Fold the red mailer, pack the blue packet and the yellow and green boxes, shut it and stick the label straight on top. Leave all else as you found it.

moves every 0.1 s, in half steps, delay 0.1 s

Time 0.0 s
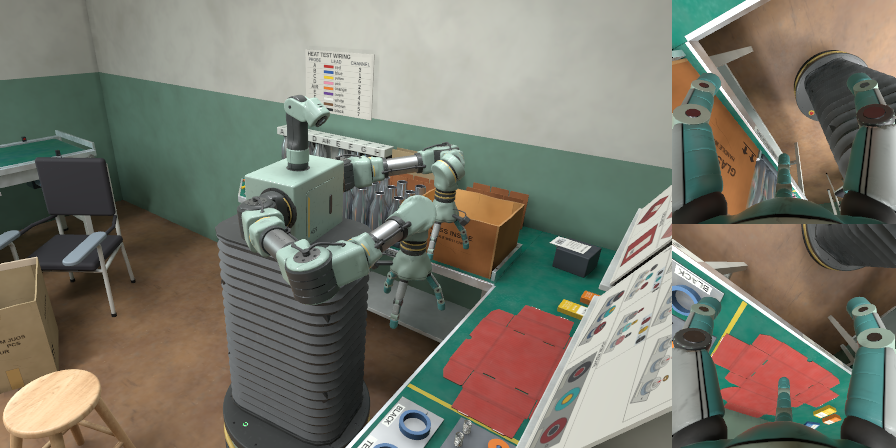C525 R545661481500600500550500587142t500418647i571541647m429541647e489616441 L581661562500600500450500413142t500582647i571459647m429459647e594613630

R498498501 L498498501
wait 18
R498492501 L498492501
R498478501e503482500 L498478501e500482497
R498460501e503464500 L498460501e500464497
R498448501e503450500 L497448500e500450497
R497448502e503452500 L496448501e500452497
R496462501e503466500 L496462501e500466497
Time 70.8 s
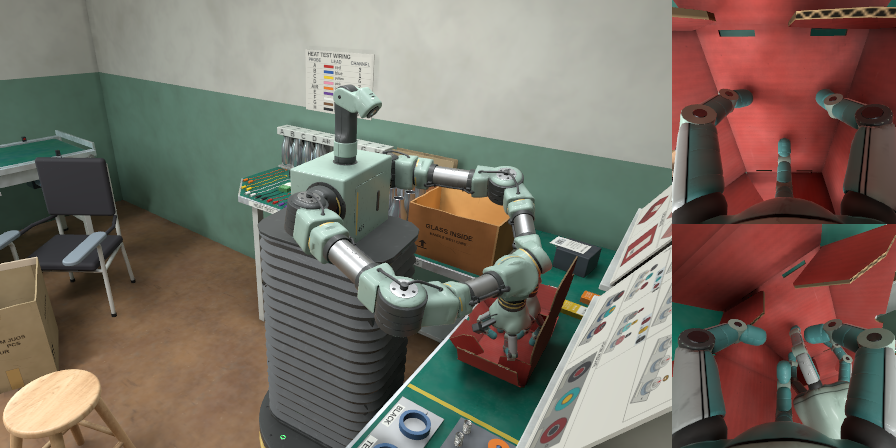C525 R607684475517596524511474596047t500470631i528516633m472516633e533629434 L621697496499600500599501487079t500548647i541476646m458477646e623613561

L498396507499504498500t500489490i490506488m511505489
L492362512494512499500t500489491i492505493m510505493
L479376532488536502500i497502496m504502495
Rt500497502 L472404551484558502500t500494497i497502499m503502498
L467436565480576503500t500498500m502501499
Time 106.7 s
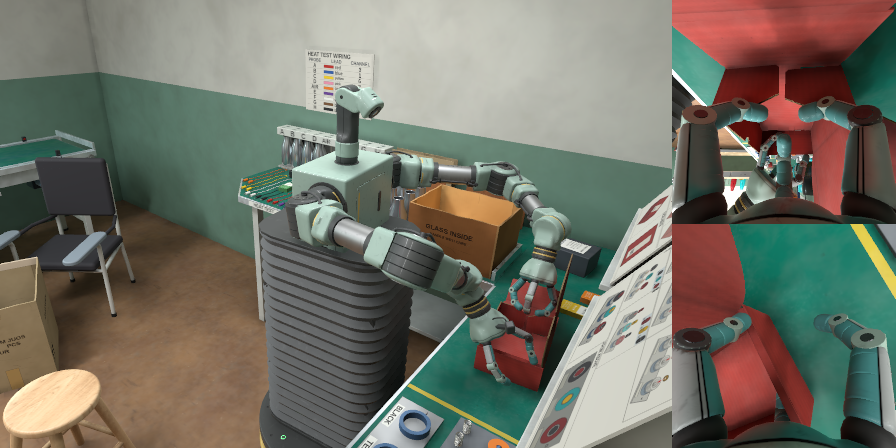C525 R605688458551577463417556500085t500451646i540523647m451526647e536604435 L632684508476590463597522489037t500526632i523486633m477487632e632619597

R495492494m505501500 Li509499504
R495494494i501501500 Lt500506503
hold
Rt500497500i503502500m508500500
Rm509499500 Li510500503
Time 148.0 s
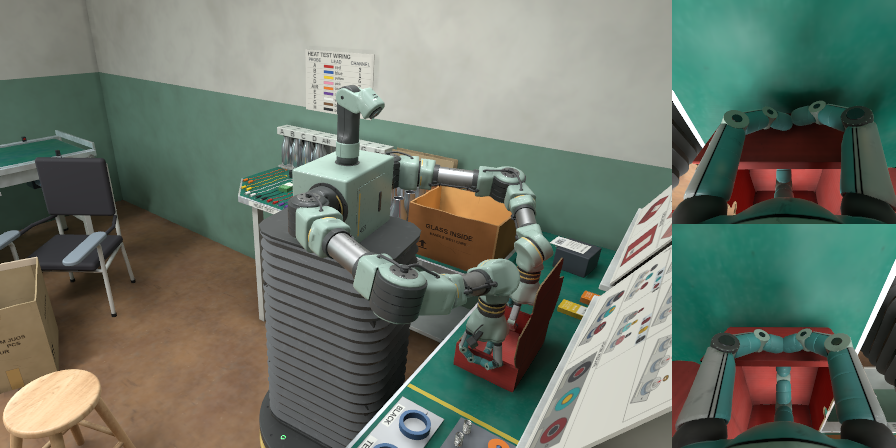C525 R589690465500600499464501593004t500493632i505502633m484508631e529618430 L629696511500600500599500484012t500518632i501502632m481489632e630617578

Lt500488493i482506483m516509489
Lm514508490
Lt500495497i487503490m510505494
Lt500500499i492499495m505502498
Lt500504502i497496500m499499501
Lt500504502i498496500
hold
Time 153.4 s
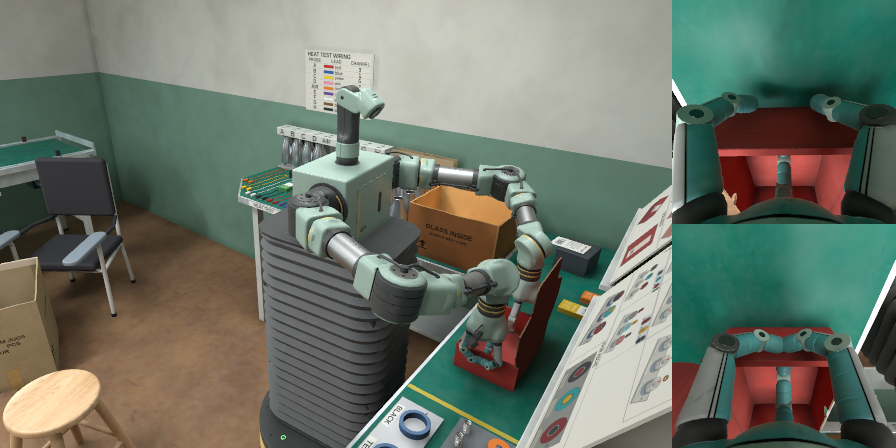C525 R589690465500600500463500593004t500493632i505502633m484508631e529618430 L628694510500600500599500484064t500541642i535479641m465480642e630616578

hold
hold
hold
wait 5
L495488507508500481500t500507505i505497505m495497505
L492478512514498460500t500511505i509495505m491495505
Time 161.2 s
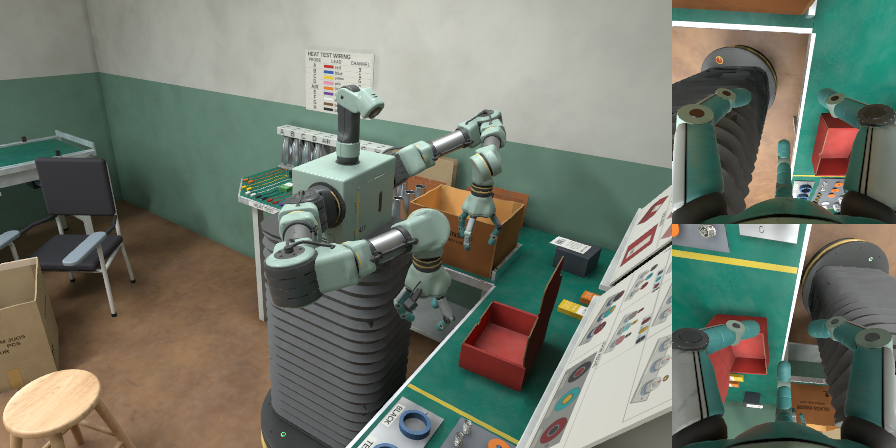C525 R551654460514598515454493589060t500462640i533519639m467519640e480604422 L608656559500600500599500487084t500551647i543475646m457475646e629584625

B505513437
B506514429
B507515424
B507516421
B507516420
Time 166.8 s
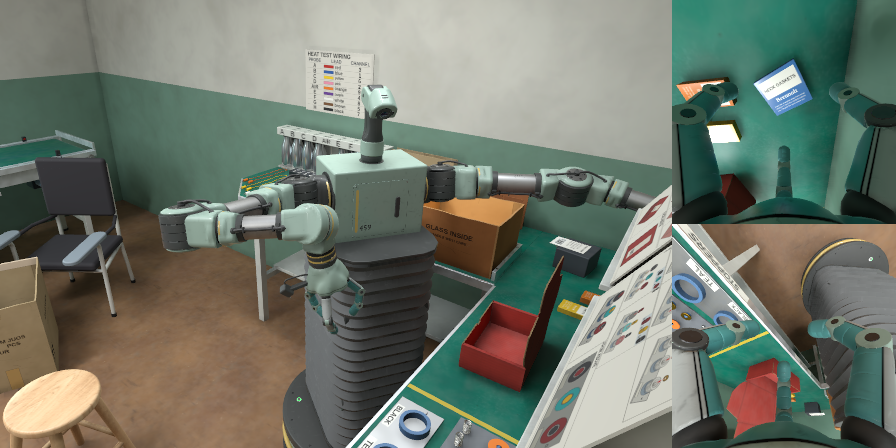C525 R503654458520598504514493599060t500462640i533519639m467519640e422604468 L729677522500600500596500472111t500563646i555468646m445468646e668611558

hold
hold
hold
hold
L494494499
L492494499
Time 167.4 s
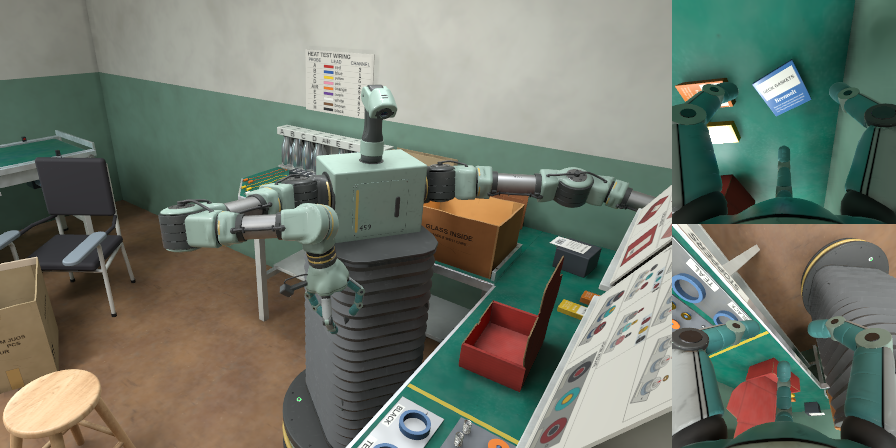C525 R503654458520598504514493599060t500462640i533519639m467519640e422604468 L729677522500600500596500472111t500563646i555468646m445468646e668611558

hold
hold
hold
hold
L494534502t500498500i499501500m502501500
L493568501t500493501i492505501m508505501
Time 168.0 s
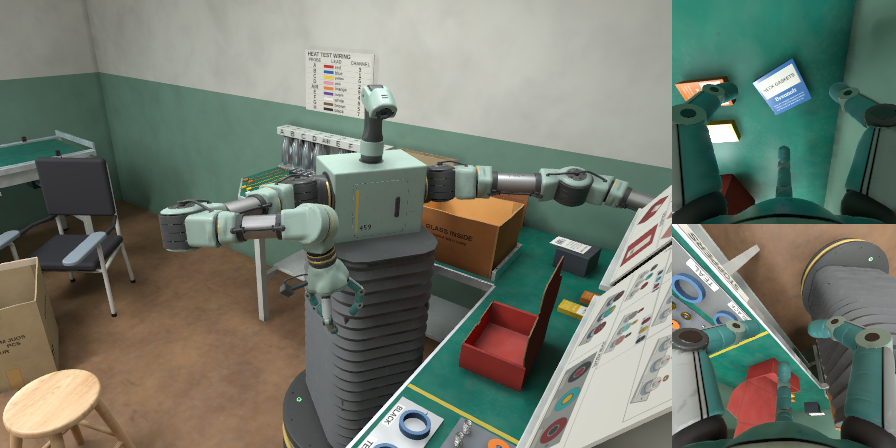C525 R503654458520598504514493599060t500462640i533519639m467519640e422604468 L729677522500600500596500472111t500563646i555468646m445468646e668611558

L493590501t500497500i497502500m503502500
L494588499t500494501i491505501m509505501
L496578501t500501500i501499500m499499500
L495566504
L495544504
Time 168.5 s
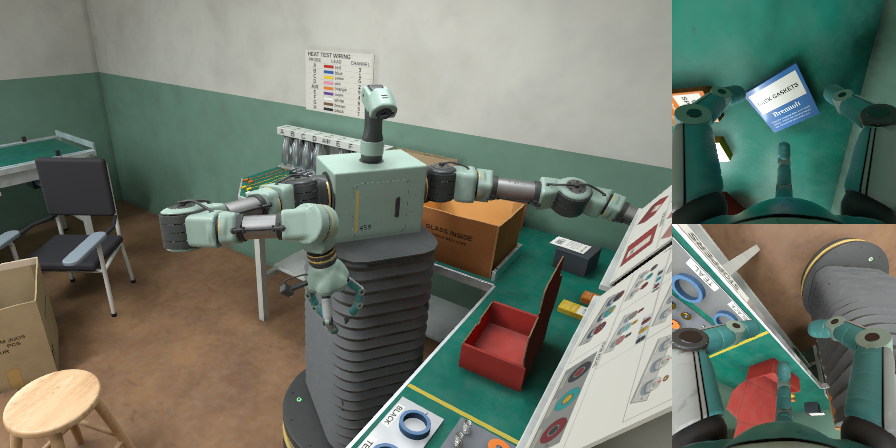C525 R503654458520598504514493599060t500462640i533519639m467519640e422604468 L728692521500600500596500472096t500557647i548472647m452473647e668619556

hold
L497506502m499499500
hold
hold
hold
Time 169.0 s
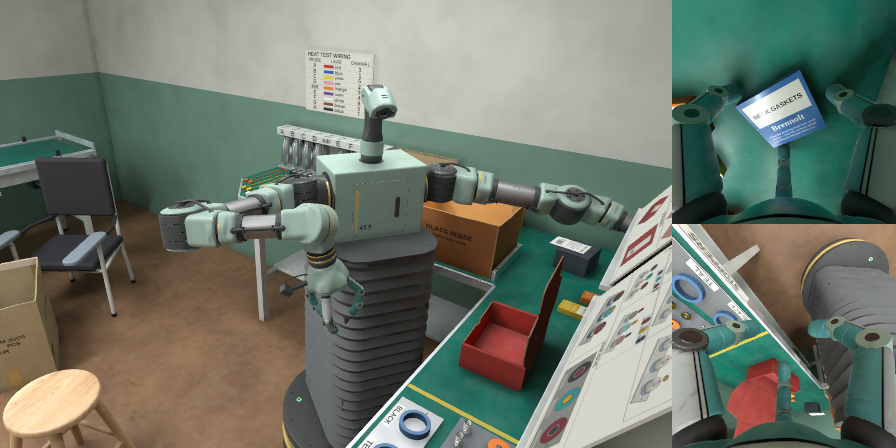C525 R502654458520598504514493599060t500462640i533519639m467519640e422604468 L728698521500600500596500472103t500560647i551470647m449470647e667623554

Lt500491500i493504500m507504500
Lt500487500i490506500m510506500
Li490506500m510506500
Li501500500m499500500
Lt500506500i496501500m504501500
Lt500502499i490505499m510505499
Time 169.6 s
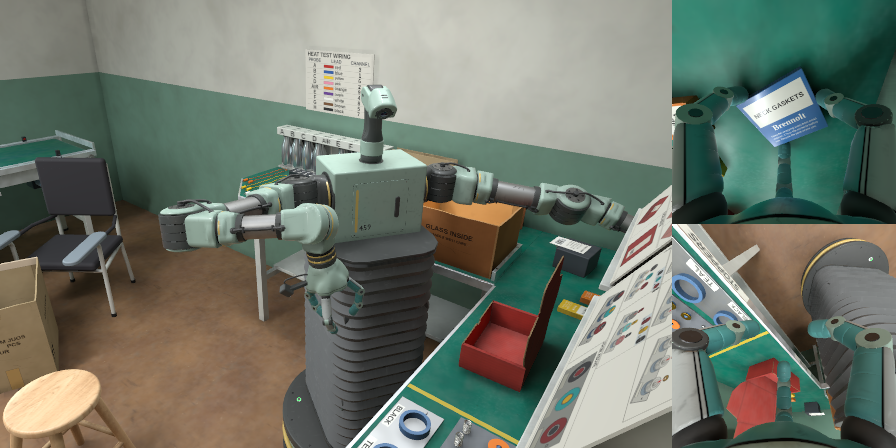C525 R502654458520598504514493599060t500462640i533519639m467519640e422604468 L728698522500600500596500472088t500548647i547474647m453474647e667623554

Lt500496499i484508498m516508498
Lt500493499i484508498m516508498
hold
Lt500495500
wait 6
L493468501
L487442503500502500500i485505499
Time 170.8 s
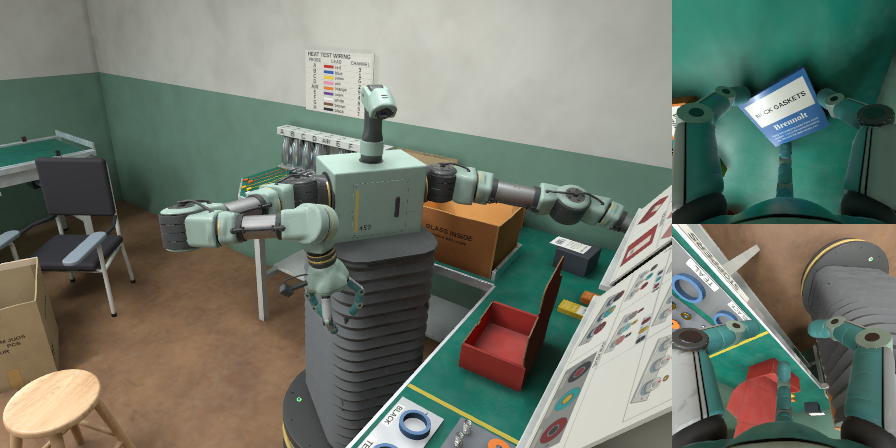C525 R503654458520598504514493599060t500462640i533519639m467519640e422604468 L728698522500600500596500472085t500550646i545477646m455476646e667623554

L467432506m515505499
L446442510500504500500
L429456513
L414462515500504500500m516505498
L394462518500506500500
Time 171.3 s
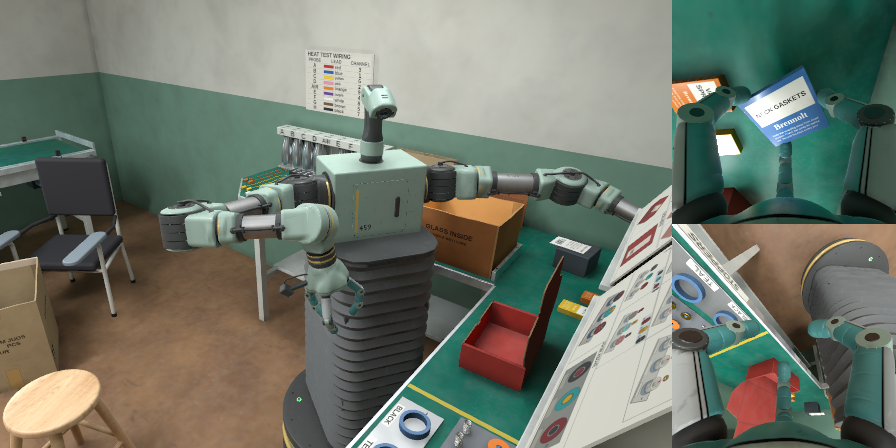C525 R502654458520598504514493599060t500462640i533519639m467519640e422604468 L719687523500600500595500470085t500550647i545477647m455477647e670613572

L375460520500508500500
L361460521500510500500i484505498
L355464524500510500500
L354470522500510500500
L353474520498508501500
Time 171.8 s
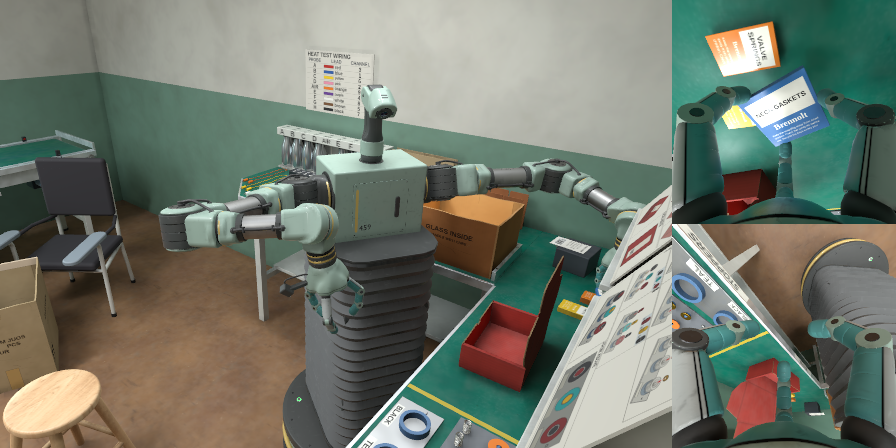C525 R502654458520598504514493599060t500462640i533519639m467519640e422604468 L693681527501600500594499465085t500550647i545477646m455477646e668614593

L353476520498508501500
L351478519497508500500
L350478517497510500500m516504498
L350480515497510500500i484504498
L351480509497510500500
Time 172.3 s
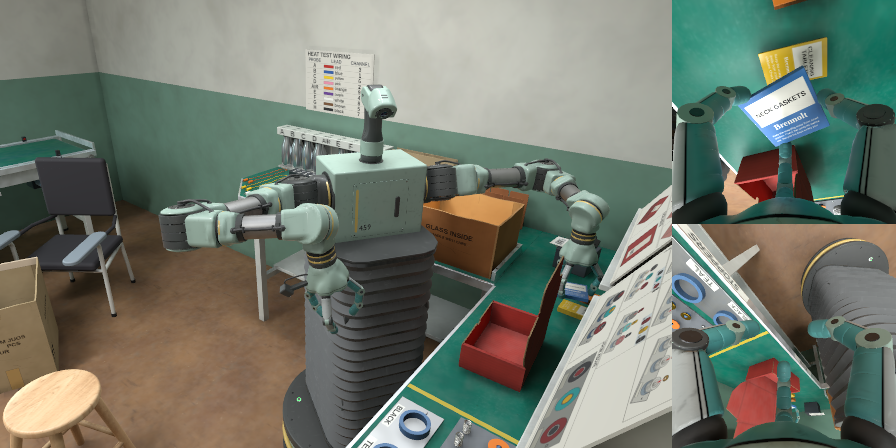C525 R503654458520598504514493599060t500462640i533519639m467519640e422604468 L668677530502600498592497460085t500550647i545477646m455476646e667617601

L352480498497510500500
L352482485499512498500
L357484468500512500500
L362486452500512500500
L371488434501512502500e512444339
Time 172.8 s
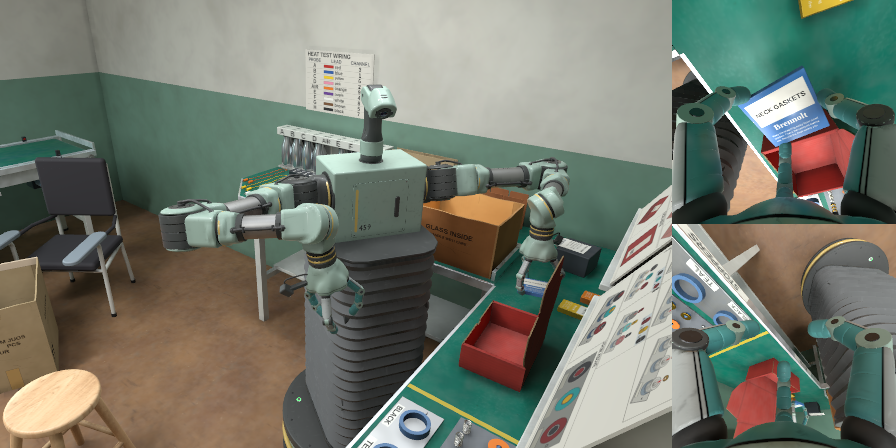C525 R502654458520598504514493599060t500462640i533519639m467519640e422604468 L639674527504600497588495454085t500549647i545476646m455476646e668614594

L383490417501512502500
L394492403502512503500
L409496389504510505500
L420500377504512505500
L433506372505512506500
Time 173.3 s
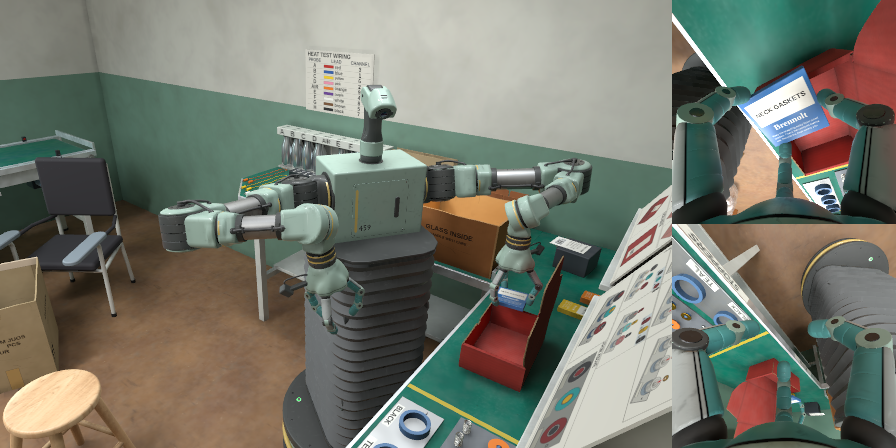C525 R502654458520598504514493599060t500462640i533519639m467519640e422604468 L618673509503600498585497447085t500549647i545476646m455476646e668604560

L447506386502510506500
L467504424501506504500
hold
hold
hold
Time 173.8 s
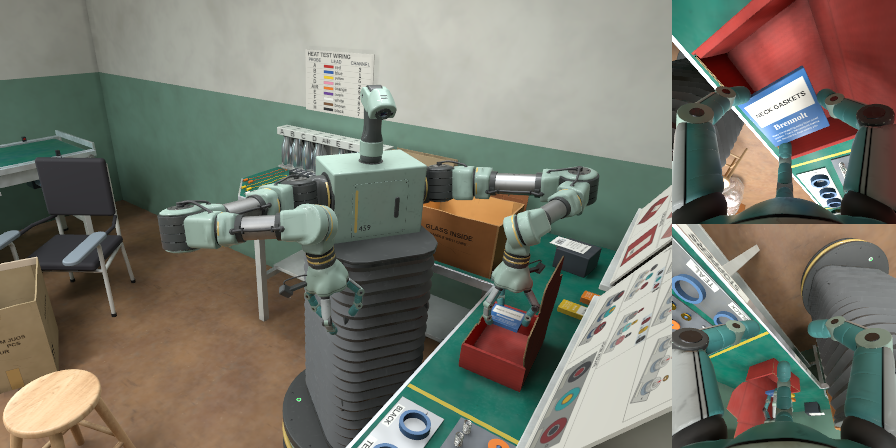C525 R502654458520598504514493599060t500462640i533519639m467519640e422604468 L610674491500600500582500442085t500549647i545476646m455476646e661603538

hold
hold
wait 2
L502498503
L502500503
hold
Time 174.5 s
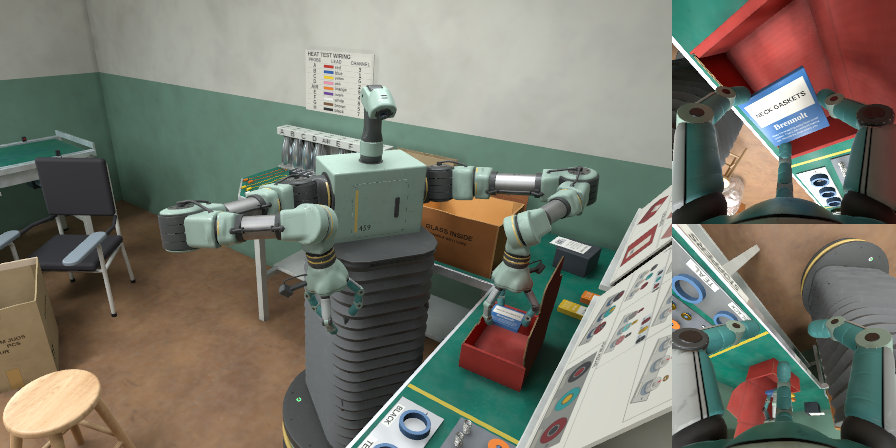C525 R502654458520598504514493599060t500462640i533519639m467519640e422604468 L610674491500600500582500442085t500549647i545476646m455476646e661603538

Li484504498m516504498
L501498502
hold
hold
L500532503e501516494
L500568503e497534487
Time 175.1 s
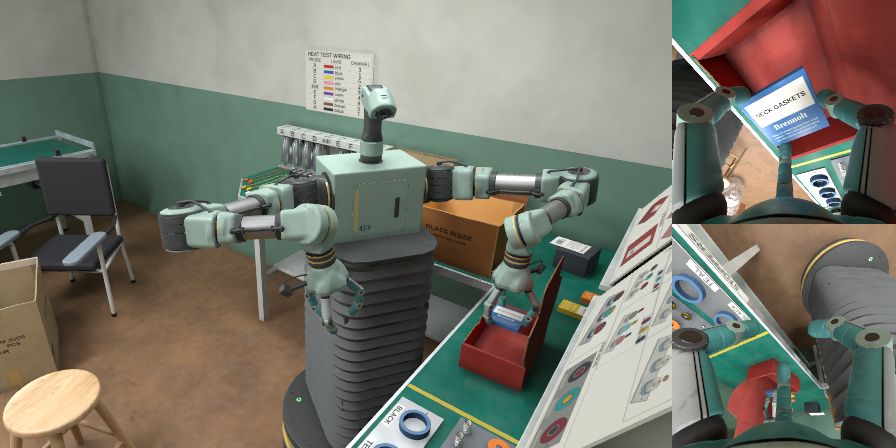C525 R502654458520598504514493599060t500462640i533519639m467519640e422604468 L610674491500600500582500442085t500549647i545476646m455476646e662604538

L501598504
L500606503
L500594503
L500576503
L500548503i483503498
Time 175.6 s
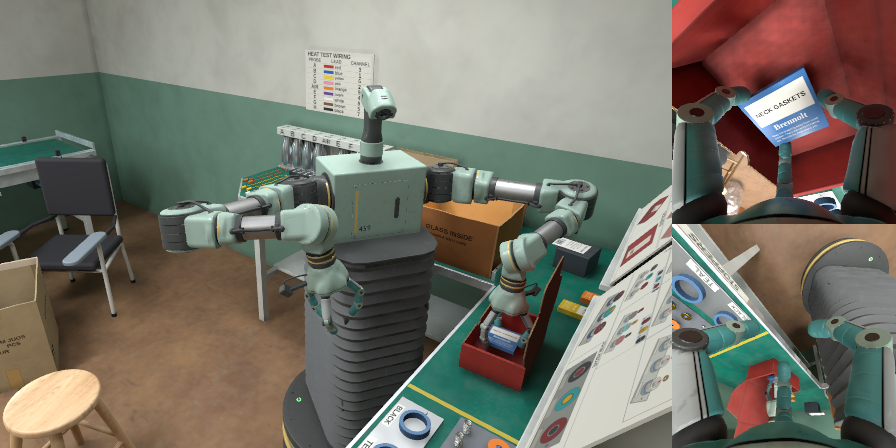C525 R502654458520598504514493599060t500462640i533519639m467519640e422605468 L611694491500600500582500442085t500549647i545476646m455476646e661614536

hold
hold
Li484504498m517504498
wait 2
Lt500498500i492502500m509502500
Lt500501500i499500500m500501500
Lt500502500i501499500m499499500
Lt500503500i502499500m498499500
